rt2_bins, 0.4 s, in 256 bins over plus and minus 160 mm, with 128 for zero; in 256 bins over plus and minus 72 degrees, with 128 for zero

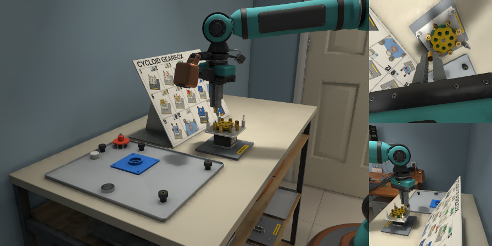R 539 312 142, 0 0 -100, -99 17 0, 11. Base. Camera -6 1088 399, 62 -72 -32, -76 -65 0

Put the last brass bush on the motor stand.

0 128 128 120 128 128 128 254 128 128 128
